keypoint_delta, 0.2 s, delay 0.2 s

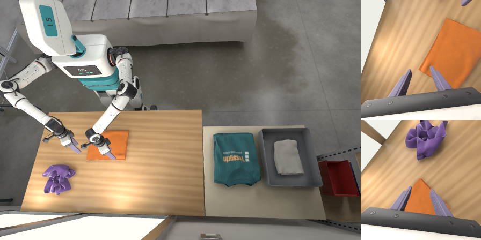R -788 1161 272, 0 96 -28, -57 23 79, 63. L -551 1173 230, 0 98 -21, -57 17 80, 63. Base. Camera 1316, -8 93 36, 100 8 0

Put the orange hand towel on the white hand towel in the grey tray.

R503502537512499503487497482 L494500498490499493508503508
